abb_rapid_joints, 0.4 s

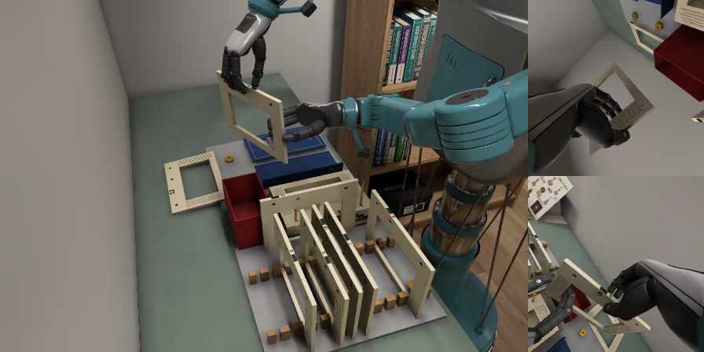R joints 107 25 -92 81 78 -66 41, 590 -76 347, 0 0 -100, 94 34 0, 20, tips 15 30 125, 24 64 126, 6 64 125. L joints 87 13 -116 107 -16 -84 25, 549 7 266, 93 37 -3, -38 93 0, 29, tips 14 -25 124, 23 -68 125, 6 -69 126. Torso joints 400. Base. Camera 756 698 748, -18 -75 -64, -96 28 -5
T_ROB_R: MoveAbsJ [106.7,25.0,-92.2,81.3,78.0,-65.7,41.0], vmax, fine, tool0;
T_ROB_R: g_MoveTo 19.8;
T_ROB_R: Set_thumb [14.8,29.6,124.8];
T_ROB_R: Set_index [24.2,64.3,125.9];
T_ROB_R: Set_middle [6.0,64.5,125.4];
T_ROB_L: MoveAbsJ [87.5,13.3,-115.6,107.3,-16.4,-83.6,24.6], vmax, fine, tool0;
T_ROB_L: g_MoveTo 28.7;
T_ROB_L: Set_thumb [14.4,-24.6,124.2];
T_ROB_L: Set_index [23.4,-68.1,125.2];
T_ROB_L: Set_middle [6.4,-68.6,126.0];
Set_torso [399.5];
Set_base [0.0,0.0,0.0];

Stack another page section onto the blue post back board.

T_ROB_R: MoveAbsJ [108.8,26.8,-90.5,82.6,79.9,-68.5,39.8], vmax, fine, tool0;
T_ROB_R: g_MoveTo 20.1;
T_ROB_R: Set_thumb [15.0,29.3,124.8];
T_ROB_R: Set_index [24.2,64.4,125.9];
T_ROB_L: MoveAbsJ [86.9,12.9,-114.1,107.9,-14.3,-85.0,24.5], vmax, fine, tool0;
T_ROB_L: g_MoveTo 14.2;
T_ROB_L: Set_thumb [16.3,-42.7,120.0];
T_ROB_L: Set_index [22.4,-60.1,123.3];
T_ROB_L: Set_middle [5.8,-57.8,122.5];
